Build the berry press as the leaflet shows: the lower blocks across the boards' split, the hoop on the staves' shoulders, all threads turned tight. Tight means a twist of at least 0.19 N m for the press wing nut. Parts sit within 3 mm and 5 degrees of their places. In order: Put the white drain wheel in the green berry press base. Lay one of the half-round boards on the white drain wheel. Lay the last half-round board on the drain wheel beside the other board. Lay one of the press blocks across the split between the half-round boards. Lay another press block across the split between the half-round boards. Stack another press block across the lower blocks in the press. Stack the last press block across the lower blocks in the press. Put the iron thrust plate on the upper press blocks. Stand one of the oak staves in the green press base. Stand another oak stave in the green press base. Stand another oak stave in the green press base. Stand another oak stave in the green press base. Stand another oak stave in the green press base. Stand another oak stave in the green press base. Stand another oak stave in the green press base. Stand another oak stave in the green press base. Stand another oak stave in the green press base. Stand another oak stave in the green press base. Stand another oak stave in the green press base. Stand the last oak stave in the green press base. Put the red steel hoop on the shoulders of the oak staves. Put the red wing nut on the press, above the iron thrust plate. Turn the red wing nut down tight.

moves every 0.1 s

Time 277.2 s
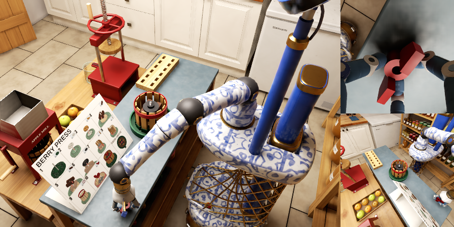C548 R465787380501600500407501538028t500477645i519511645m482511645e524684419

Rt500509496i490494495m508494495
R500500500t500509497i490493496m509494496
Ri491493496m508495497
Rt500505499i496495498m504497499
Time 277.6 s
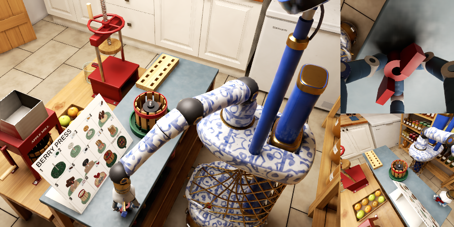C548 R465787381501600500407501538026t500478645i518512645m482510645e524684419

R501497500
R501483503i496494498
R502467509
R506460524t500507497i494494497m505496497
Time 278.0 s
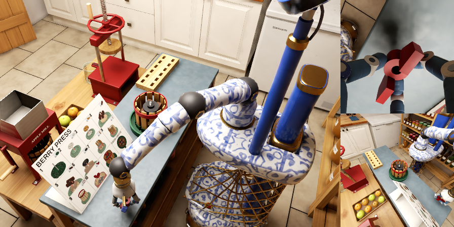C548 R466778383500600500407500538027t500477646i519511645m482510645e526678421

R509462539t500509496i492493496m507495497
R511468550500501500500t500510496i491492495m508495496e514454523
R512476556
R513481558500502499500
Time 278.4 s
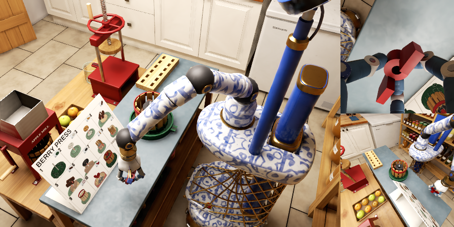C548 R470765405499600499408500539026t500478646i519511645m483510645e531658431

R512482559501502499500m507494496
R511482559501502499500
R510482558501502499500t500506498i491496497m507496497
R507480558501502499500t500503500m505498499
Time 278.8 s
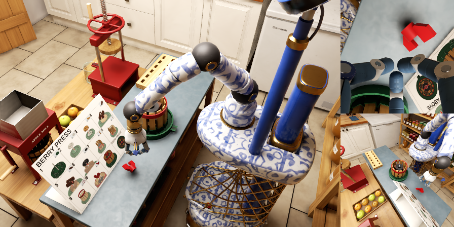C548 R474757431500600499409500541005t500487642i509504641m491504641e536645445

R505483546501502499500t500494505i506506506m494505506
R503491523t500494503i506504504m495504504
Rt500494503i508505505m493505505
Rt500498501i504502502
